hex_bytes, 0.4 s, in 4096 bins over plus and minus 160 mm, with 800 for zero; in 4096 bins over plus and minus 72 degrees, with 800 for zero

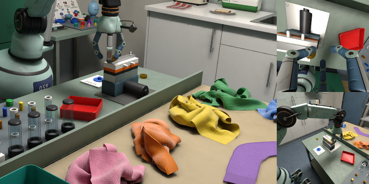R -80 407 1389, 0 100 -1, -81 -1 -59, 45, tips 0 -30 146, 26 15 146, -26 15 146. Base. Camera 570, 2 36 93, 100 -6 0

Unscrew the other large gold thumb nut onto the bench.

71B7807F8800800800A67800800800800800800800800800800800800
